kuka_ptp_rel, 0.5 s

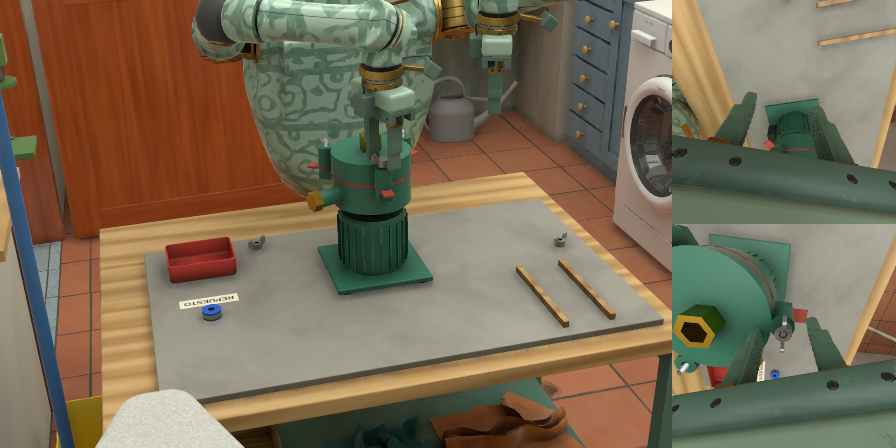R joints 121 10 -105 66 -101 109 -91, 570 -57 259, -1 0 -100, 95 32 -1, 48. L joints 125 36 -95 97 152 -120 -10, 490 165 301, 0 0 -100, 92 -38 0, 58. Torso joints 275. Base. Camera 1910 -436 836, -87 19 -45, 24 97 -4

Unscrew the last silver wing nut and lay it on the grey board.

R: PTP_REL {A1 -1.33, A2 0.42, A3 2.39, A4 0.16, A5 -2.96, A6 1.65, A7 61.14}
